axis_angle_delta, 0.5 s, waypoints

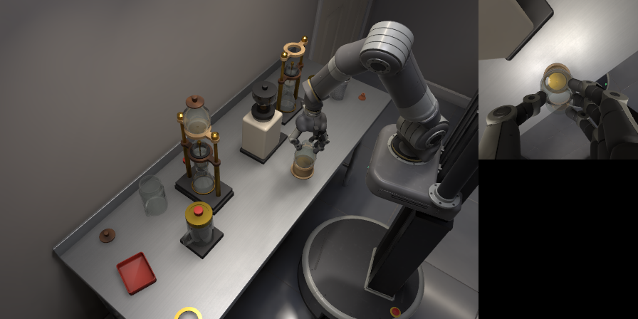R 402 -30 942, -3 -2 -100, -83 -56 4, 46, tips 0 -33 175, 30 26 177, 0 37 179, -30 26 177. Base. Camera 238 1011 2064, 26 -59 -77, -91 -41 1

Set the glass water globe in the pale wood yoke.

position: 0.8 -1.8 10.0; rotation: -0.45 -0.64 -0.63 0.8; gripper: 3.1; thumb: 0.0 1.3 -0.3; index: 0.0 -0.4 -0.1; middle: 0.0 -1.8 -0.4; ring: 0.0 -0.4 -0.1
base: 0.0 0.0 0.0
